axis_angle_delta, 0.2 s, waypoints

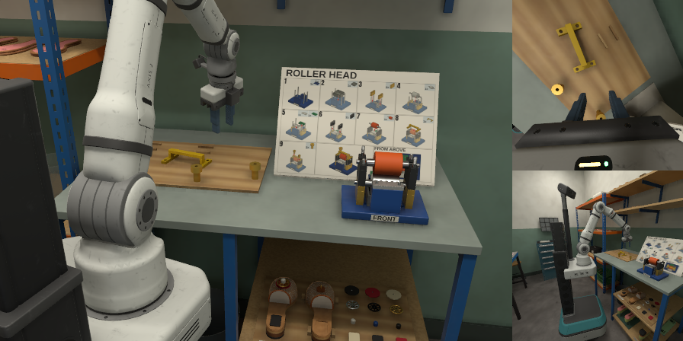R 597 100 143, 21 13 -97, 95 -25 18, 42. Base. Camera -446 -480 547, 83 38 -41, 42 -91 1

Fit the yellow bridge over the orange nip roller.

position: 0.0 5.6 -1.2; rotation: 0.46 0.42 0.78 10.8
base: 0.0 0.0 0.0
